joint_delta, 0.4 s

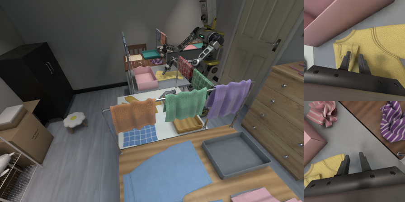R joints 43 11 -33 82 10 -102 57, 567 -174 902, 34 -21 -91, -52 -85 0, 30. L joints 42 3 -57 68 -3 -76 18, 587 52 819, 63 19 -75, -40 -75 -53, 24. Torso joints 443. Base. Camera 975 1458 1583, -12 -76 -64, -98 20 -6

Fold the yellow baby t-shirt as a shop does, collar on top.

L508477545519545447509500
